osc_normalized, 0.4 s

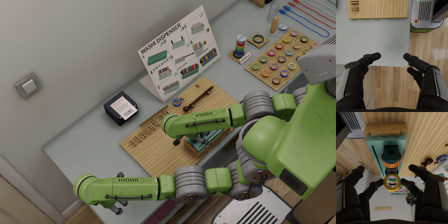R 419 78 132, 1 -57 -82, 100 1 0, 99, tips 18 -69 146, 18 45 147, -18 26 147, -18 -27 147. L 405 533 207, 9 -24 -97, -100 -1 -9, 49, tips 18 33 146, 18 -33 147, -18 -66 146, -18 46 147. Base. Camera -86 640 1462, 42 -33 -84, -68 -74 -5

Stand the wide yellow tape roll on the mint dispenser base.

[-0.003, -0.001, -0.078, 0.000, 0.000, 0.000, -0.57, 0.000, 0.000, 0.000, 0.000, 0.000, 0.000, 0.000, 0.000, 0.000, 0.000, 0.000, 0.000, 0.000, 0.000, 0.000, 0.000, 0.000, 0.000, 0.22, 0.000, 0.000, 0.000, 0.000, 0.000, 0.000, 0.000, 0.000, 0.000, 0.000, 0.000, 0.000, 0.000, 0.000, 0.000]
